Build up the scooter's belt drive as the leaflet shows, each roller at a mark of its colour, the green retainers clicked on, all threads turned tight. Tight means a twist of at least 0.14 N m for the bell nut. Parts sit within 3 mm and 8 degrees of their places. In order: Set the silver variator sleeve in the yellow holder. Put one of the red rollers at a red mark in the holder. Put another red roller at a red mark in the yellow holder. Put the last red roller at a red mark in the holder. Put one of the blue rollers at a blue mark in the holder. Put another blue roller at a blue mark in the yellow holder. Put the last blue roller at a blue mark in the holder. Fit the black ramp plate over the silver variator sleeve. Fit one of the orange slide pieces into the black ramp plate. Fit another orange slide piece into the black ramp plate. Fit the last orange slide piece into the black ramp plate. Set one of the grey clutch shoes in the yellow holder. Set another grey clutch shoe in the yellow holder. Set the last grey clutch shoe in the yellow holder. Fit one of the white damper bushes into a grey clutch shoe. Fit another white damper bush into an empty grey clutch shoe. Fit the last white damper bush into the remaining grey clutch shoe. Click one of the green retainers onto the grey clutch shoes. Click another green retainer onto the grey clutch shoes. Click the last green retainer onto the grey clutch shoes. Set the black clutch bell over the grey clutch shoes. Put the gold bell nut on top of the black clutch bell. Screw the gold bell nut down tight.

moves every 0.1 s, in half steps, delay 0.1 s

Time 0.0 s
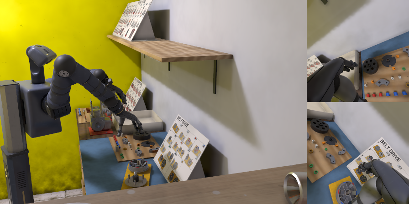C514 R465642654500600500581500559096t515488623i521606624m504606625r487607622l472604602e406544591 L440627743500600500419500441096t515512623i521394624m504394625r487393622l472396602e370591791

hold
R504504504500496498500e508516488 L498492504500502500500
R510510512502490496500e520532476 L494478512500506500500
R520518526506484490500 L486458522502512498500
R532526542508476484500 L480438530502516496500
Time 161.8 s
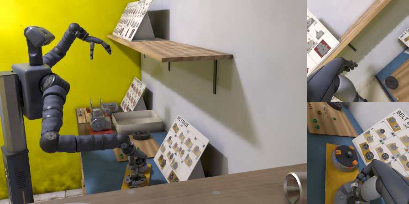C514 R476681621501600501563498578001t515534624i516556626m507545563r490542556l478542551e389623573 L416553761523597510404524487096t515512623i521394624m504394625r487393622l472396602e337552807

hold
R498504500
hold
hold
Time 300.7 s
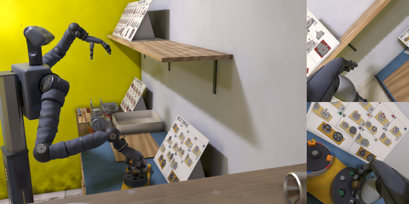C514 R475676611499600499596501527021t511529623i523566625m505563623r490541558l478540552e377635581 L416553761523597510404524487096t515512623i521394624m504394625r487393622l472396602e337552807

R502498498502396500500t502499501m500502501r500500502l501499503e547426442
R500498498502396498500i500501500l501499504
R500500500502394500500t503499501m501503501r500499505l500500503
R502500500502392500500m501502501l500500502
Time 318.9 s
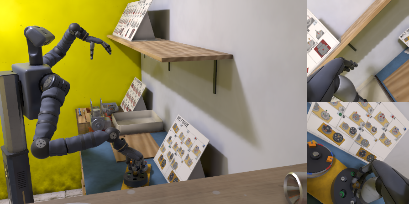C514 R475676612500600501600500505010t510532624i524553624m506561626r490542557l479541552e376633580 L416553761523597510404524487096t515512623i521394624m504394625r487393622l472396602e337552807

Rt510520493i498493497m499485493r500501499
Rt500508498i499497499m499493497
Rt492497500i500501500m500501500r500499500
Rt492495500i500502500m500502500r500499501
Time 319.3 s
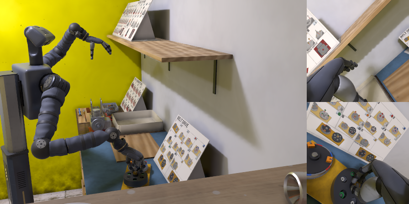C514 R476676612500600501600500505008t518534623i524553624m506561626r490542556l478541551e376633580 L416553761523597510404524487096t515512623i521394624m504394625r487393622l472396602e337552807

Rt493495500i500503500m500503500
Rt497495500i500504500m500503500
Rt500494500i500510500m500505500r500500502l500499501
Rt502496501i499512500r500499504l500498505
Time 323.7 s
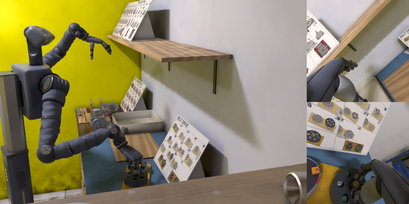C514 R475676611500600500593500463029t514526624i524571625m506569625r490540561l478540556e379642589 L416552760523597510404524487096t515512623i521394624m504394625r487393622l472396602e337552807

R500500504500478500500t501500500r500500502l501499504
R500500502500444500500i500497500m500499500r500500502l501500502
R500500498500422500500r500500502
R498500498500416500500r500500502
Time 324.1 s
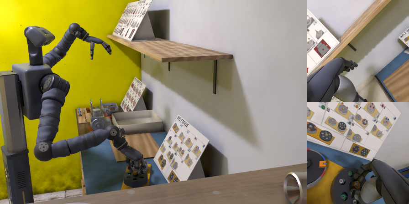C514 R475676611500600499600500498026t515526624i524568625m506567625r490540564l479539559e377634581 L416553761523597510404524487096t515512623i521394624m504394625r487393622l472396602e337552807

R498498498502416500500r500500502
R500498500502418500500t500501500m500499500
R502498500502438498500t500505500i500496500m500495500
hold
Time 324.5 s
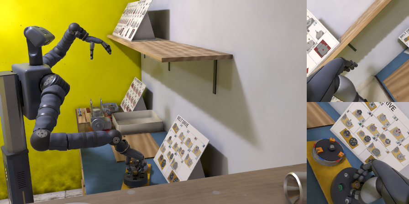C514 R475676611500600500585500552023t515528624i524567625m506566625r490540566l479539560e382617569 L416553761523597510404524487096t515512623i521394624m504394625r487393622l472396602e337552807

R500500500500494500500t500505500i500496500m500495500
Rt500499500i500495500m500495500
Rm500495500
R500500500i500495500m500500499
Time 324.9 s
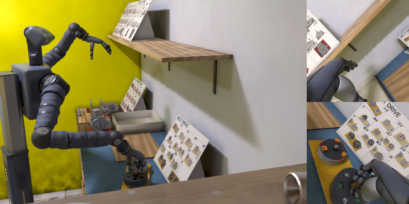C514 R475676611500600500584500554017t515529625i524561625m506561626r490540566l479539560e383616569 L416553761523597510404524487096t515512623i521394624m504394625r487393622l472396602e337552807

Ri500495500m500501499
Ri500495500
Ri500495500
Rt500506499i499498499m500497499
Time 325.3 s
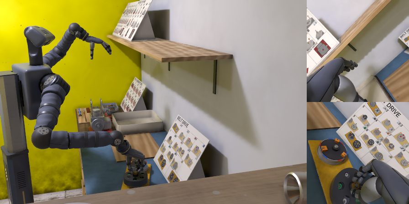C514 R475676611500600500584500554016t515528624i524557626m506562625r490540566l479539560e383616569 L416553761523597510404524487096t515512623i521394624m504394625r487393622l472396602e337552807

Rt501514496i498495497m500494497r500500498l500500498
Rt502520493i498492496m499491496r500500497
R500500500500516500500t502515495i499493497m499493497l501500497
R500500500500542500500r500500497
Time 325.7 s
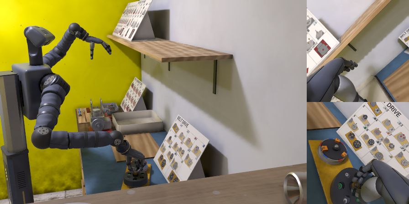C514 R475676611500600500586500550011t515532624i524556625m506561625r490540563l479539557e382617569 L416553761523597510404524487096t515512623i521394624m504394625r487393622l472396602e337552807

R500498500500560500500t502516495i498492497m500491497r500500497l501500498
R502498500500564500500t504518494m500489496l500500498
R502500500500564500500t505520493i497491496m500487495r500500497l500500498
R502498498500564500500t508520494l500500498
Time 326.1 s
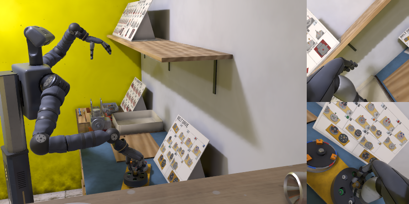C514 R475676612500600500600500507010t510533623i524554624m506562625r491540560l479539555e378629577 L416553761523597510404524487096t515512623i521394624m504394625r487393622l472396602e337552807

R502498496498564500500t510520493i498493497r500501497l500501498
R502500494498564500500m499485493l500501498
R500500492498548500500t502517494i499495499m499484493l500501498
R500498492498522500500i499497500r499501499
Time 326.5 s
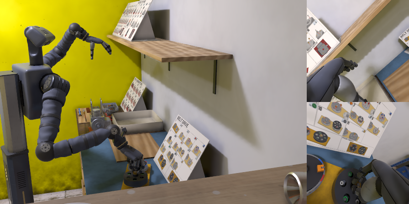C514 R476676612501600500594499465002t519538622i523549623m507562626r491541557l479540552e379640588 L416553761523597510404524487096t515512623i521394624m504394625r487393622l472396602e337552807

Rt499516494i499496499m499487495l500501499
Ri499494497m498487495r499501499
R494502492t498516494i499493497
Rt498512495i499496498m499489495r500501500
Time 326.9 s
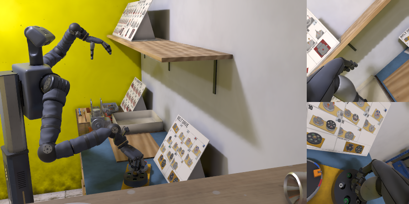C514 R476676612501600500593499463000t520540622i523550624m506561626r490542556l478541551e380641588 L416553761523597510404524487096t515512623i521394624m504394625r487393622l472396602e337552807

R494500492t497501499i500505500m500497497r500499504l501498502
Rt496489502i501514502m500505499r500498508l501498506
R496500492500500502500t495485502i502516502m499506499r500499505l500499505
Rt494484502i500513501m499507500r500500503l500499503
Rt494487501m500504500r500500502l500500502
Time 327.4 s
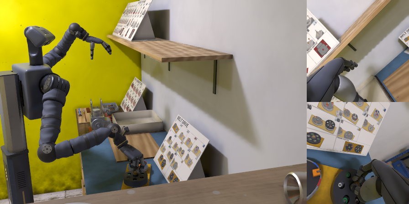C514 R476675611500600500592500462021t517530624i525565625m506566625r490540563l479540556e379641588 L416553761523597510404524487096t515512623i521394624m504394625r487393622l472396602e337552807

R500500500t499497500i499502500m500501500
R500494502t500501500r500500502l500500502 L500500502
Rt501503500r500500502
R500496500
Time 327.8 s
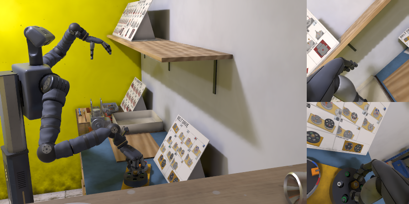C514 R476675611500600500593500462029t514524624i524568625m506569625r490540565l478539559e380641588 L416553761523597510404524487096t515512623i521394624m504394625r487393622l472396602e337552807

Rl501500501
R500500498
hold
hold
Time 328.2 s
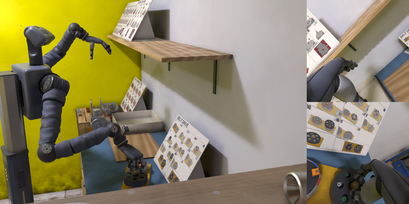C514 R476675611500600500593500462028t515525624i524568625m506569625r490540566l479539560e380641587 L416553761523597510404524487096t515512623i521394624m504394625r487393622l472396602e337552807

Ri500501500 L500500500
hold
R500496500
R500482500
R502464500
R506450500500496500500
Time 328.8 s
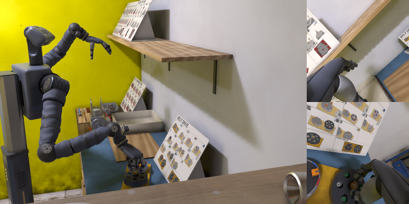C514 R476672611500600500593500462029t515525624i524569625m506569625r490540566l479539560e381640587 L416553761523597510404524487096t515512623i521394624m504394625r487393622l472396602e337552807

R520442498500488500500
R548444492500472500500
R570450485500458500500
R572450485500454500500
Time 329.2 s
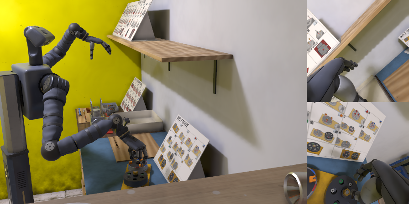C514 R483660610500600500597500477029t515525624i524569625m506568625r490540566l479539560e391633581 L415553761523597510404525487096t515512623i521394624m504394625r487393622l472396602e337552807

R564450489500458500500
R554458493500466500500
R544470494500474498500
R532480496500482498500
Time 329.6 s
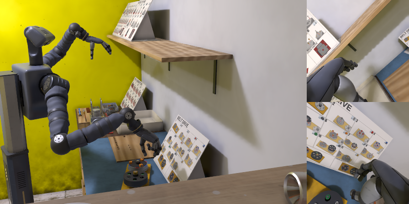C514 R496651608499600500600501506029t515525624i524569625m506568625r490540566l479539560e402625578 L416553761523597510404524487096t515512623i521394624m504394625r487393622l472396602e337552807

R520488496500488500500
R510494498
hold
hold
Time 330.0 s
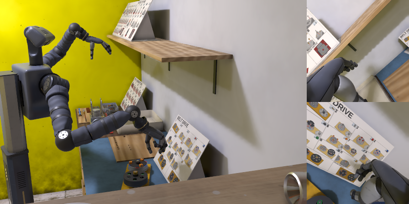C514 R500648607500600500599500514029t515525624i524569625m506568625r490540566l479539560e405623577 L416553761523597510404524487096t515512623i521394624m504394625r487393622l472396602e337552807

hold
hold
hold
hold
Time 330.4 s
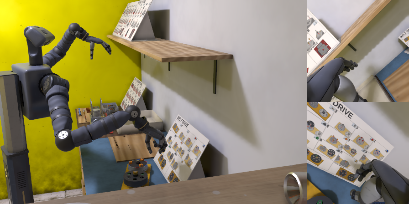C514 R500648607500600500599500514029t515525624i524569625m506568625r490540566l479539560e404623577 L416553761523597510404524487096t515512623i521394624m504394625r487393622l472396602e337552807

hold
hold
hold
hold
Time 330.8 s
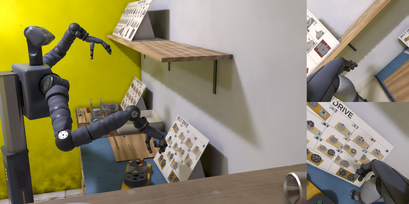C514 R500648607500600500599500514029t515525624i524569625m506568625r490540566l479539560e404623577 L416553761523597510404524487096t515512623i521394624m504394625r487393622l472396602e337552807

done
